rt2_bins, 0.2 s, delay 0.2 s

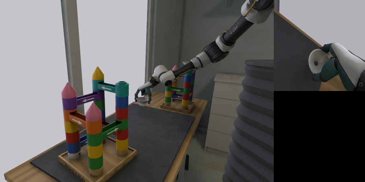R 305 -647 70, 1 0 -100, 72 -69 0, 66, tips 15 7 124, 24 94 125, 6 84 125, -10 40 59, -21 39 54. Base. Camera 629 280 410, -28 -92 -27, -96 28 2

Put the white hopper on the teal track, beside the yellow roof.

0 144 154 151 129 129 144 106 128 122 129 128 130 129 128 130 128 128 128 127 128 128 128 128 128 128
